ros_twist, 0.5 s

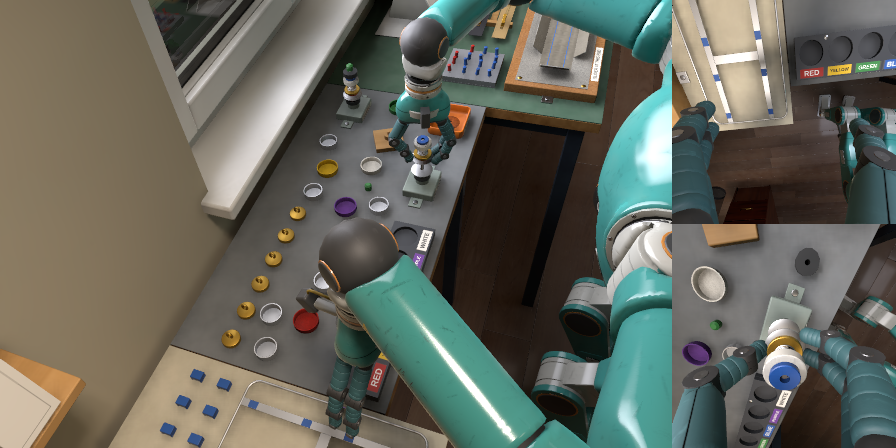R 473 8 86, 0 0 -100, -86 -50 0, 29, tips 0 -24 145, 12 23 146, -12 23 146. L 331 460 175, 0 0 -100, 0 -100 0, 126, tips 0 75 145, 12 -74 147, -12 -74 147. Base. Camera 154 717 834, 39 -51 -77, -86 -50 -11

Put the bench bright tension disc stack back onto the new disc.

right_twist: {linear: {x: 0.000, y: 0.000, z: -0.054}, angular: {x: 0.00, y: 0.00, z: 0.00}}
right_gripper: {position: 0.015}
right_thumb: {thumb_x: 0.000, thumb_y: -0.002, thumb_z: 0.000}
right_index: {index_x: 0.000, index_y: 0.002, index_z: 0.002}
right_middle: {middle_x: 0.000, middle_y: 0.002, middle_z: 0.002}
left_twist: {linear: {x: 0.000, y: 0.000, z: 0.000}, angular: {x: 0.00, y: 0.00, z: 0.00}}
left_gripper: {position: 0.126}
left_thumb: {thumb_x: 0.000, thumb_y: 0.000, thumb_z: 0.000}
left_index: {index_x: 0.000, index_y: 0.000, index_z: 0.000}
left_middle: {middle_x: 0.000, middle_y: 0.000, middle_z: 0.000}
cmd_vel: {linear: {x: 0.000, y: 0.000}, angular: {z: 0.000}}
